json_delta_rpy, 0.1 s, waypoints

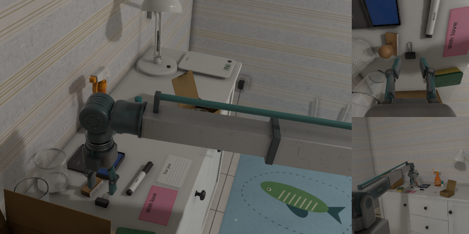R 1015 180 864, 0 0 -100, -100 2 0, 46. Camera 655 843 1619, 21 -79 -58, -95 -30 6

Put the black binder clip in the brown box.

{"arm": {"position": {"x": 0.0, "y": 0.0, "z": -15.0}, "rotation": {"roll": 0.0, "pitch": -0.1, "yaw": -0.6}}}
